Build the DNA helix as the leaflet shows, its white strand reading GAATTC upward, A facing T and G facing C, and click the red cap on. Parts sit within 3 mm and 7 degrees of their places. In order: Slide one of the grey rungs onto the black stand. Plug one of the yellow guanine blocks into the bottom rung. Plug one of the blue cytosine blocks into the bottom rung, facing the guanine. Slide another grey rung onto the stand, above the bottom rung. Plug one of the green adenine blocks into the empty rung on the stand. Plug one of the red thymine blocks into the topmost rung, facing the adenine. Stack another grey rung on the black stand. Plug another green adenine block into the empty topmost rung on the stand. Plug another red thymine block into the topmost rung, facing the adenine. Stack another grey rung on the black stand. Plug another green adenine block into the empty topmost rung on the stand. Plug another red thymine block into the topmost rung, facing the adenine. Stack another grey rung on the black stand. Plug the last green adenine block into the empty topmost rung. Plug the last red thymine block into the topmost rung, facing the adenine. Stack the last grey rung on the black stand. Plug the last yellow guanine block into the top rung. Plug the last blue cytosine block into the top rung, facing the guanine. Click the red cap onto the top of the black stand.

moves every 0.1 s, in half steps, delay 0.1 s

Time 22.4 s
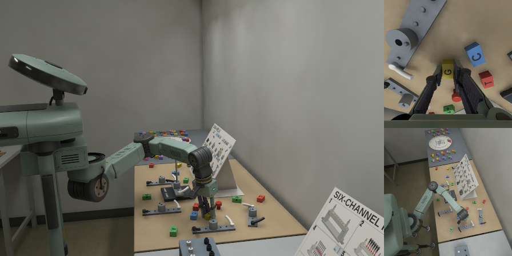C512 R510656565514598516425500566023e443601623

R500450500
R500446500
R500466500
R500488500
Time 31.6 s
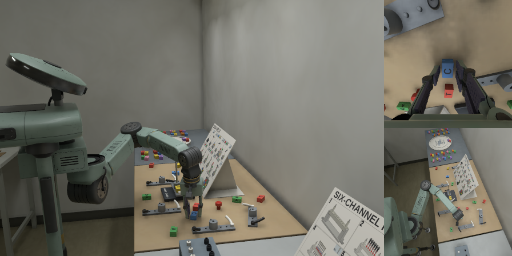C512 R495657567504598520402500517035e430588619

R500500500500502500465
hold
hold
hold
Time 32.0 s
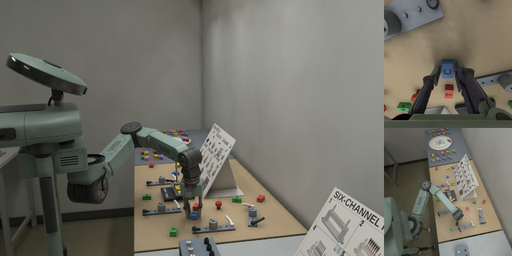C512 R495657567504598520402500518030e430588619

hold
hold
hold
hold
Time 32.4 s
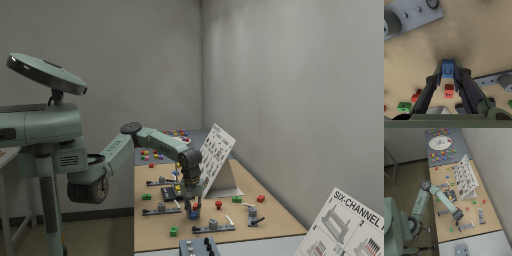C512 R495657567504598520402500518023e430588619

R500496500
R500482500
R500466500
R500452500
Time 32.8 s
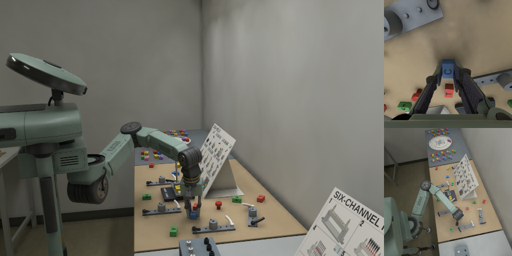C512 R495655567504598520402500518023e430588619

R500446502
R500466500
R500488500
hold
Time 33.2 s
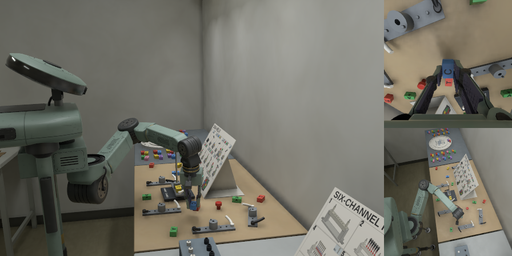C512 R495646567504598520402500518023e428584618

hold
R499488512500490500500
R501476526500478500500
R501472548500462500500
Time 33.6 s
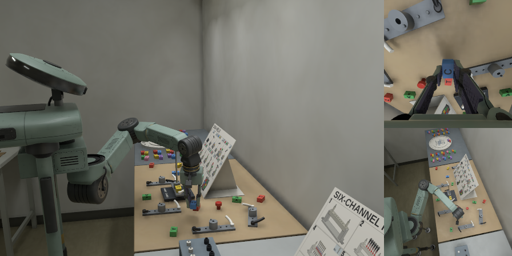C512 R495644568503598520401500515023e428583618

R500472568500446502500
R500474585498434500500
R500478591498426500500
R499482597500422500500
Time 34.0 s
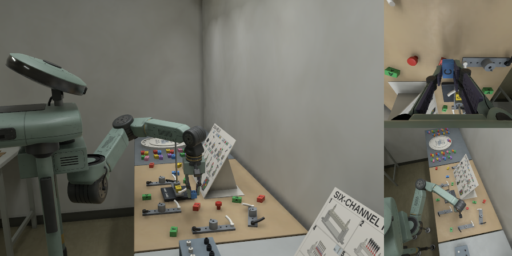C512 R495638581495598519402500478023e421580618

R497486597500422500500
R494488593500422498500
R492490593502420498500
R490494588502420500500e484504504
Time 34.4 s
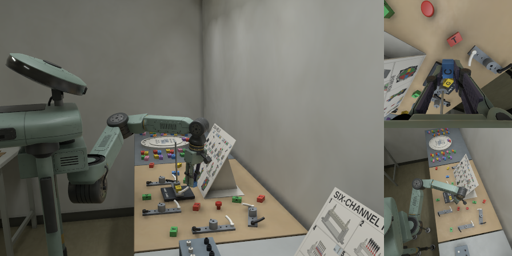C512 R494635602486598512432499427023e415578618

R488496586502420500500e487524513
R485500582502420500500e487522512
R483500580502414500500
R480502571502414500500
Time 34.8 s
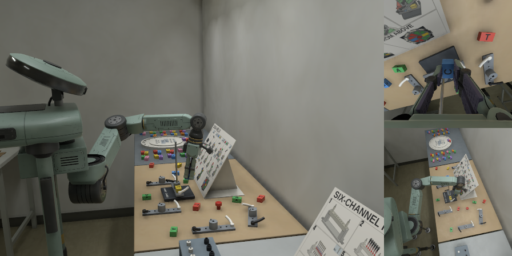C512 R491634621482598502485499401023e412581620

R477502561502414500500
R475502549500414500500
R474502539500412502500
R471502527500410502500
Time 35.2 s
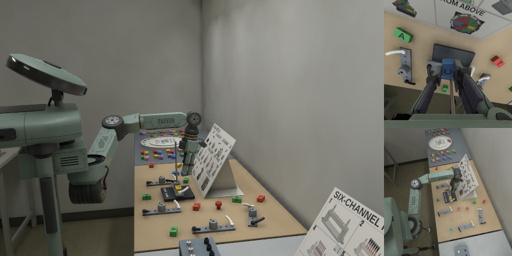C512 R486635634484598491548500412023e408581620

R472500515500412500500e454506505
R470500505500412500500e448510506
R470502499498410502500e444512504
R475504493496420500500e446512502
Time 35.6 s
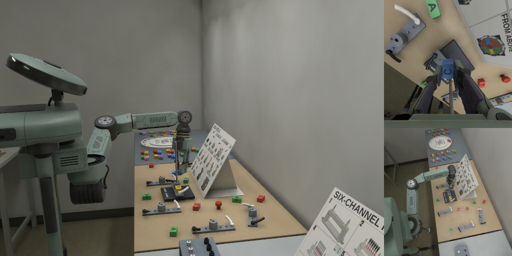C512 R480635638493598482592500462023e399581621

R477506491496430500500e446518502
R481512492498446500500e456526505
R489514493498464500500e470522503
R495512494498482500500e486510502
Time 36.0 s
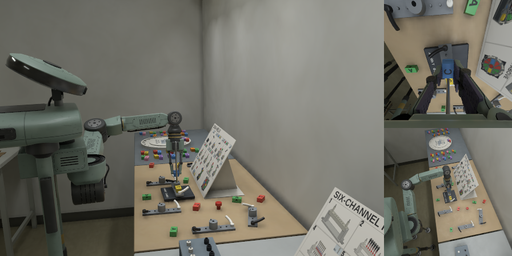C512 R475636637503598479599500513023e388585621

Re496502500
R500500500
hold
R500502500
R500516500502500500500
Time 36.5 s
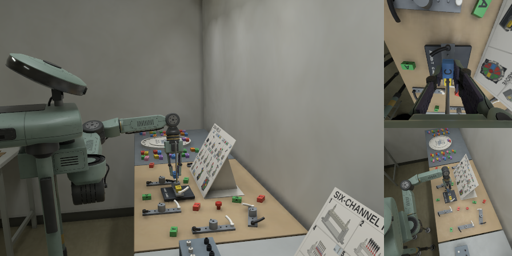C512 R474638636504598479598500521023e386586622

R500528502
R500532502
R500530500
R498522500
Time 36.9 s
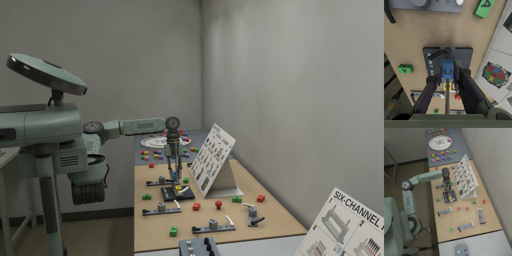C512 R474643636504598480598500521023e385588622

R498514500502500500500
R500510500
R500510500
R500508500
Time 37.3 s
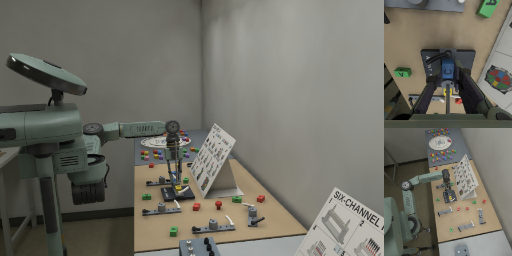C512 R474646636504598480598500521023e385589623

R500508500
R500504500
hold
hold
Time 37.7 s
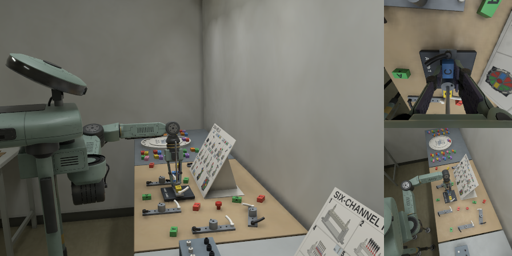C512 R474648636504598480598500521023e385590623

R500500500500500500512
hold
hold
hold
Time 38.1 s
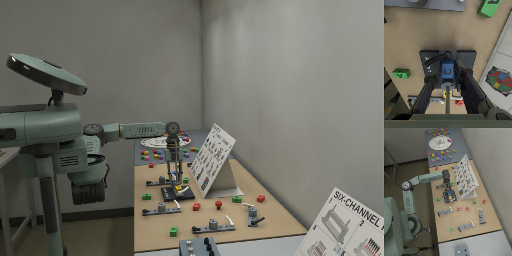C512 R474648636504598480598500521034e385590623

hold
hold
R500488500
R500468500
R502454504500514500511
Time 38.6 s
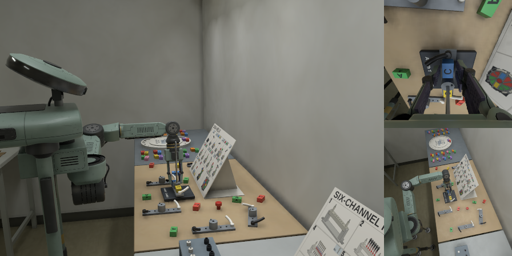C512 R474646636504598480598500521035e385588622

R509452511502536500500
R518462516506558501500
R526474517508580499500
R530486517506592499500
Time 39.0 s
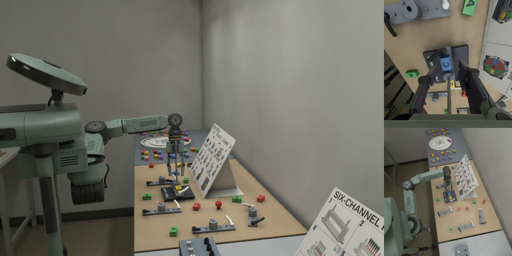C512 R476637638500598482600500496046e390587623

R534492514506596499500
R539494506504596498500
R543496493502596498500
R547500475500592502500
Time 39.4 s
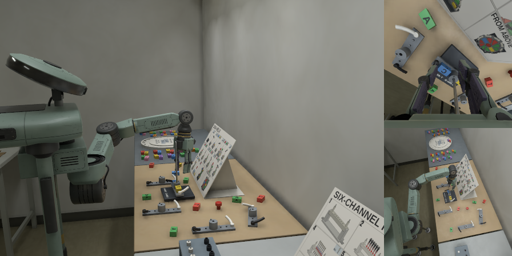C512 R483635641490599489573500432046e403589624

R553504454499590506500
R552508430499586508500
R548510408499578510500e560478481
R540510395500570514500e560472475
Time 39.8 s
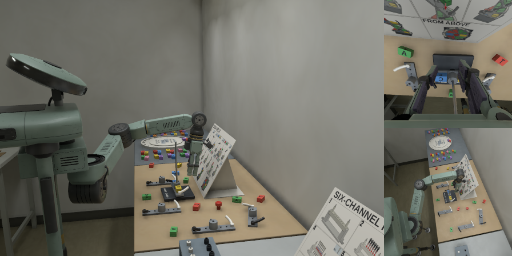C512 R494636632482598497515500401046e417590623

R533510386502562516500
R529512384504558514500
R525510380504558514500
R523508379506556513500
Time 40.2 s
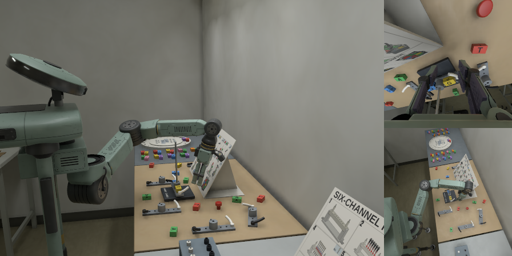C512 R502638608473596510467501406046e430586618

R521508379507554511500
R519508381507552511500
R519510379507552511500
R517510381509552509500
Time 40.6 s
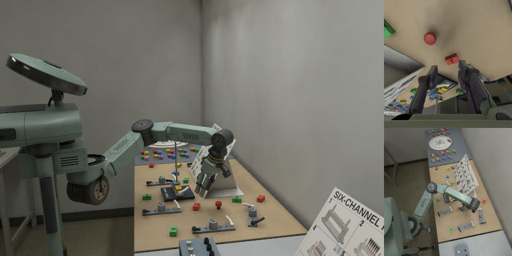C512 R507640581472592527431500428046e446584609

R514508378511552507500
R513506386511548505500
R514506394511546505500
R512506412508538503500
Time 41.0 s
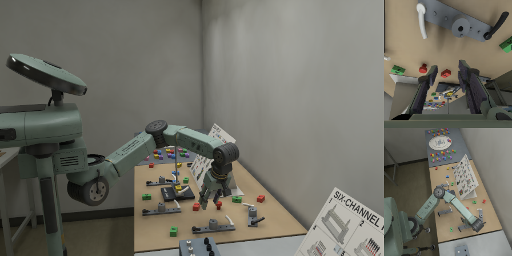C512 R511642556480588544409500459046e462583595

R508504433506526501500
R504502461502516502500
hold
hold
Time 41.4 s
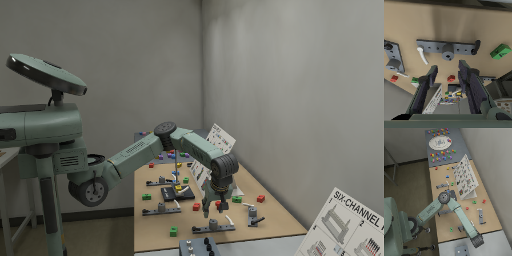C512 R513642541489584552402500479046e471583584

hold
hold
R500516500
R502532500500498498500
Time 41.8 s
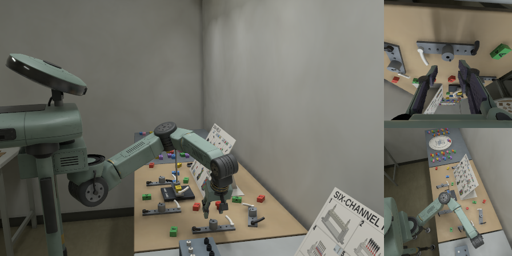C512 R513643541489585552402499480046e471583585

R502538500
R500534498
R498528498
R500522500e500496498
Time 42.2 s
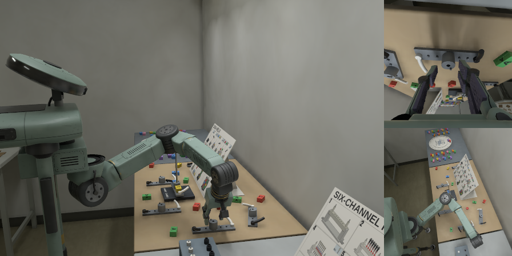C512 R513650540489585552402500479046e472586585

R500516502e497484494
R500510500e496484496
Re498492496
hold
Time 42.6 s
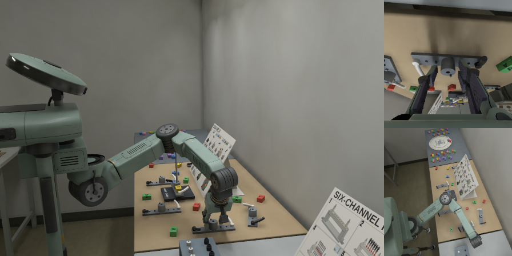C512 R513654540489585552402500479046e472584584

hold
R500500500500500500460
R500500500500500500460
R500500500500500500460
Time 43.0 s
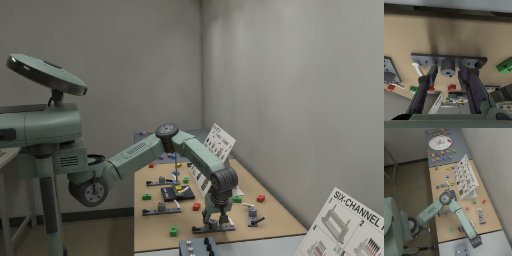C512 R513654540489585552402500479044e472584584

R500500500500500500460
hold
hold
hold
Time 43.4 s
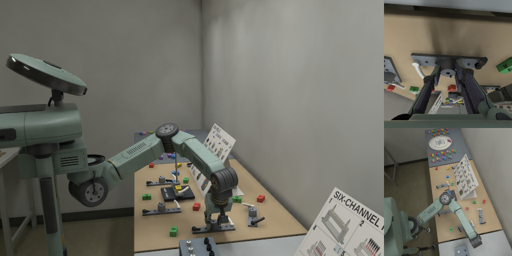C512 R513654540489585552402500479031e472584584

hold
R500496500
R500484500
R500468502
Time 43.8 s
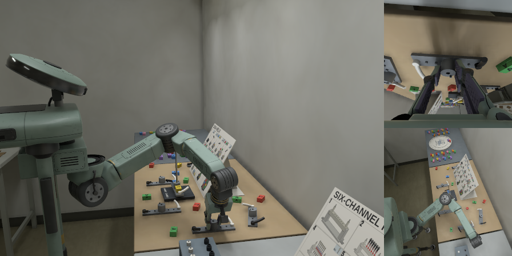C512 R513653540489585552402500479030e472584583

R500454502
R500448500
R500464498
hold
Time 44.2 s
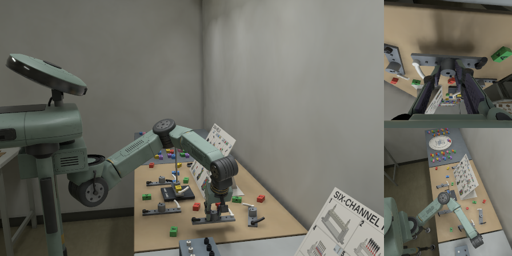C512 R513644541489585552402500479030e470580583

hold
hold
R496486515500508500500
R488472534500518500500
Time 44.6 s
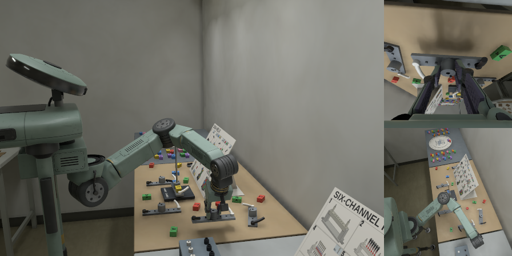C512 R513643541489585552402500480030e470579583

R478458555500528500500
R472446570500536500500
R465436584502540500500
R462430589502542502500
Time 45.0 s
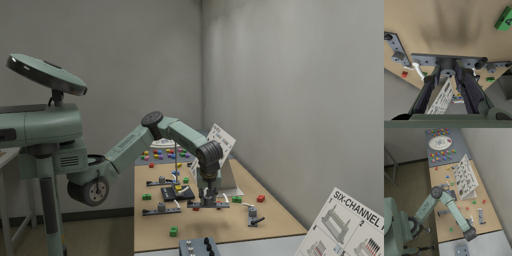C512 R508633553502585553400501503030e458573593

R458426589502540502500
R456424588502534502500
R453424584502528502500e392512559
R451420586502524502500
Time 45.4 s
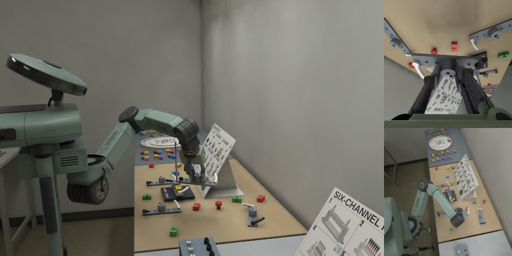C512 R498617572517584551405501531030e433570608

R453422586500520502500
R456422588500518502500
R458426591500516500500e395504512
R460430595502516500500e400502505
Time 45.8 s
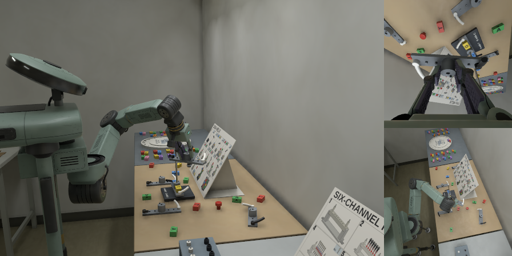C512 R488600591525585547411500546030e410575618

R461430599502516500500e412508502
R465436601500516502500e428514502
R469448598500516502500e435510497
R474464588502514500500e450514500
